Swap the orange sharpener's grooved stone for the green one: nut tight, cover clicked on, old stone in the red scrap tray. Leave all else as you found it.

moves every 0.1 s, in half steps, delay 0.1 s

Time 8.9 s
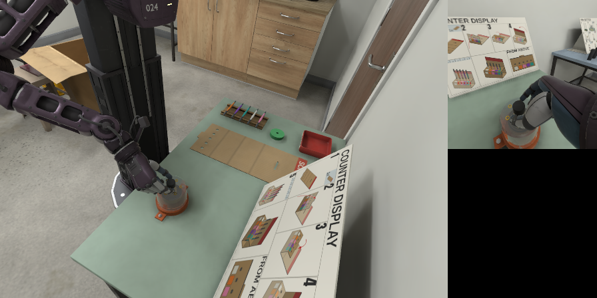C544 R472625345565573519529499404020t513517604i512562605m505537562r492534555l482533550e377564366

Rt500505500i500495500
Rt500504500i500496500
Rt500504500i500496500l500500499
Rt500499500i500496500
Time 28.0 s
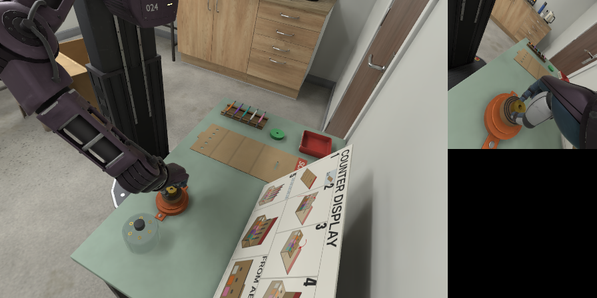C544 R473632346501600501540499592012t514522604i513555605m506538553r491535547l482535543e425540339

R503498501500376500500
R503498501501398502500
R504498503501440502500
hold
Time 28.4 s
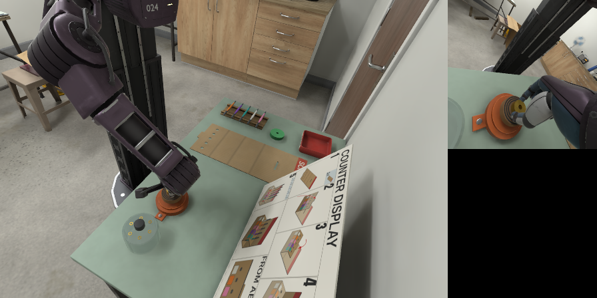C544 R473632345500600501464499593012t514522604i513556605m506538552r491535547l482535543e441542343

hold
hold
R504498503498504501500t499508498i501492498
R504498503498516501500t500501500i500499500
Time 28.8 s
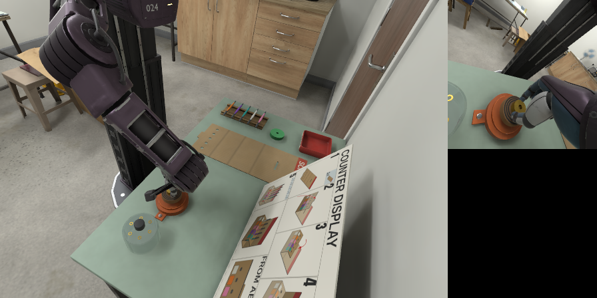C544 R473632345500600501455499589012t514522604i513556605m506538552r491535547l482535543e443542343

R503498501500552500500t500498500i500502500
R501498502499590498500t500496500i500503500
R498498501499614498500t500494500i500505500m500499502r500500501l500500501
R499498503500620500500t500495500i500505500m500499505r500499503l500499503
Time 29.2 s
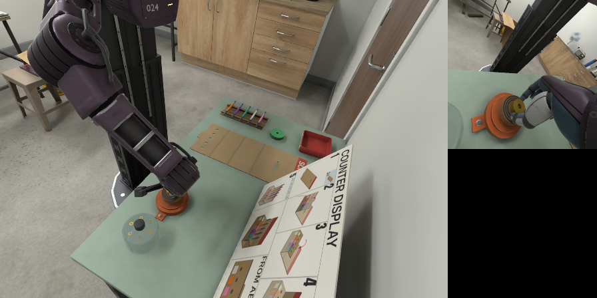C544 R473632345500600500485500599016t514520604i513559606m506538552r491535547l482535543e438542342

R499498503502622499500t499497500i499504500r500499506
R499498503500622500500i499501500m500500505l501498505
R497498504499620498500m500500505l500500503
R499498503499620498500r500500503
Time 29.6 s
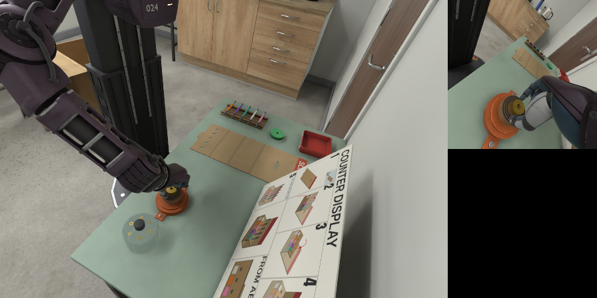C544 R473632345500600500561500579022t513515604i513563606m506537557r492534552l482534546e420539339

R499498503501622497500m500499503l500500501
R502498504501620497500l500500501e489476497
R501498502499620498500r500500501e489500501
R499500503500620500500l500500501e476534510
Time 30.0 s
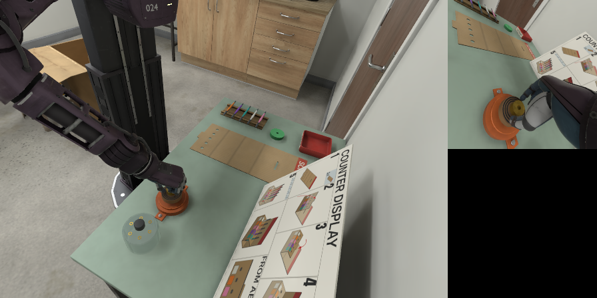C544 R474632345501600500600499510022t513515604i512563606m506536562r492534555l482533549e412534338

R495502503501620502500e479556516
R495502503501620502500
R499500503499620503500
R502500504498616501500
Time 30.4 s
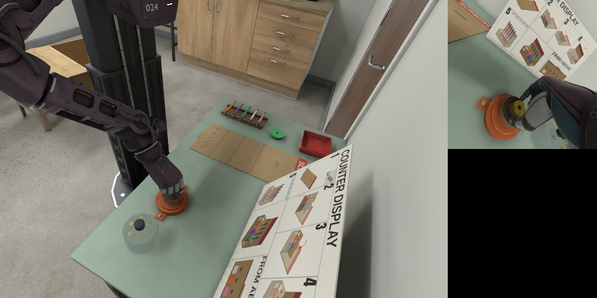C544 R473632345501600500575500434022t513515604i512563606m506536562r492534555l482533549e410542340

R502500504498596501500e553540511
R500500504498572501500e553522506
R503502505500556500500e583480495
R502502504501552502500e604454491
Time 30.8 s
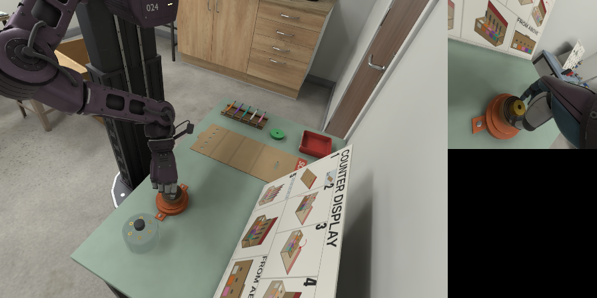C544 R473632345500600500519500402022t513515604i512563606m506536562r492534555l482533549e419550342

R504498498499566503500t500505500i500494500l501499501e622444500
R501498497499592503500e615458513
R502496499498594501500i501494500e592470517
R501496502498570501500t500504500i501493500
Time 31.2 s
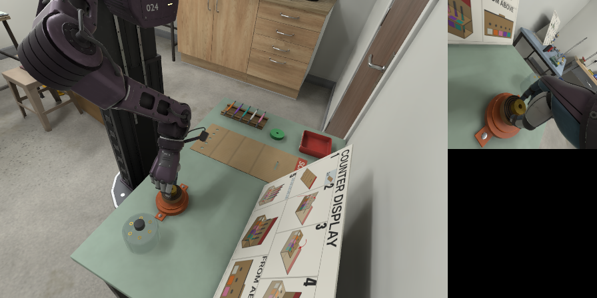C544 R473632345500600500474500403017t513518604i512559606m506536562r492534555l482533550e440541342

R502498504501534502500e524494508
R502500504501506502500i500495499
R502500504500468500500t501508498i501490497m500500498r500500498l500500498
R499500503500424500500t502514497i502485495m500500497
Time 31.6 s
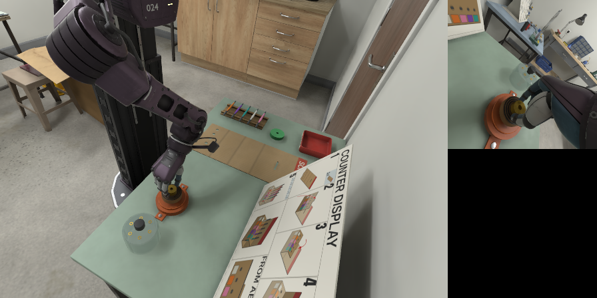C544 R473632345500600500446500416014t512520605i513557606m506536562r492534555l482532550e447539344

R499500503500392500500t501514496r500500497l501500498e440496479
R500498504502380499500t500515496i502484495m500500497l501500498e399510476
R500498504502378499500m500500497r500500498e372516479
R500498504501378497500r500500498l500500498e363512488
